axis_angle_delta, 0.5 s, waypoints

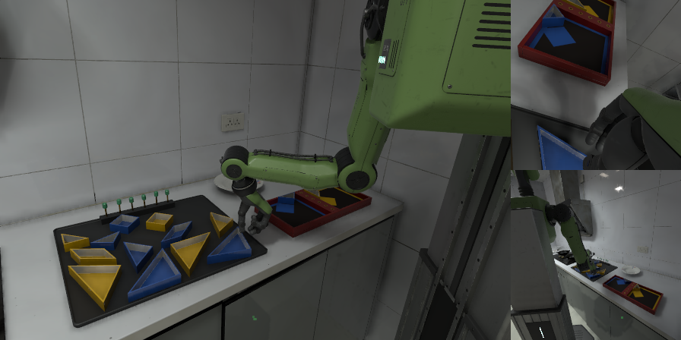R 332 -293 71, 26 4 -96, -87 -42 -26, 12, tips 15 33 125, 23 60 125, 6 61 125, -10 40 66. Base. Camera 278 478 550, 5 -93 -36, -100 -8 6

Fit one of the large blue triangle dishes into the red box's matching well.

position: -0.1 -0.2 -4.5; rotation: 0.27 0.96 -0.10 5.8; gripper: 1.2; thumb: 0.0 0.0 0.0; index: 0.0 0.0 0.0; middle: 0.0 0.0 0.0; ring: 0.0 0.0 0.0
base: 0.0 0.0 0.0
